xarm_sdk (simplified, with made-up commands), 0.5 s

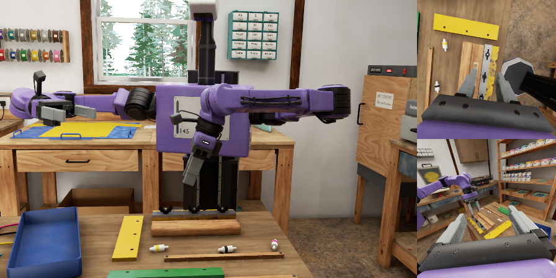R 482 -267 274, 32 95 -7, 95 -31 5, 94. L 484 40 127, 7 -34 -94, -97 -24 1, 44. Camera 1383 243 413, -97 -17 -20, -17 98 2
right.set_servo_cartesian([481.8, -266.9, 273.6, 145.7, -85.1, 105.9])
right.set_gripper_position(850)
left.set_servo_cartesian([484.4, 40.2, 127.0, 179.4, -20.1, -75.8])
left.set_gripper_position(394)

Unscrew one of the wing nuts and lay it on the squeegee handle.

right.set_servo_cartesian([481.3, -266.8, 273.9, 145.2, -85.1, 106.4])
left.set_servo_cartesian([499.4, -19.0, 92.4, 179.8, -0.2, -74.4])
